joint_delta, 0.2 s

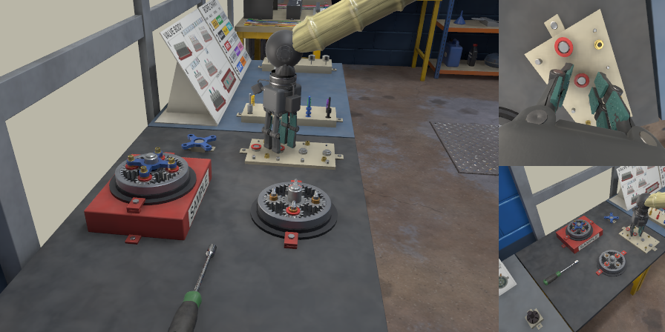R joints 138 50 20 95 -60 -61 48, 750 -500 37, 1 0 -100, -49 -87 -1, 40. Torso joints 561. Base. Camera 456 475 509, 32 -82 -47, -93 -36 0

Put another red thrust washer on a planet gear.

R498499499502499505502500 B500500500
